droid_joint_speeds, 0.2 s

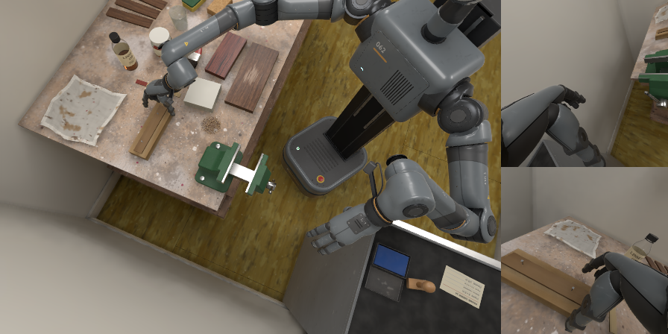R joints 60 55 -48 53 -134 64 -106, 754 -399 941, 20 13 -97, 55 -83 0, 60, tips 17 -5 124, 28 98 126, 6 44 75, -13 40 67. L joints 37 66 -10 126 61 -98 47, 547 262 1143, 0 0 -100, -100 0 0, 96, tips 17 13 122, 29 -106 123, 6 -107 125, -18 -107 121. Torso joints 657. Camera 774 172 1853, -19 -21 -96, -84 55 4

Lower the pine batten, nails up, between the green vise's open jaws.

[-0.09, -0.08, -0.05, -0.08, -0.05, -0.15, 0.07, 0.38, 0.000, 0.000, 0.000, 0.000, 0.000, 0.000, 0.000, 0.000, 0.000, 0.000, 0.000, 0.000, 0.00, 0.00, 0.00, 0.01, 0.00, 0.00, 0.00, 0.00, 0.000, 0.000, 0.000, 0.000, 0.000, 0.000, 0.000, 0.000, 0.000, 0.000, 0.000, 0.000, 0.000]
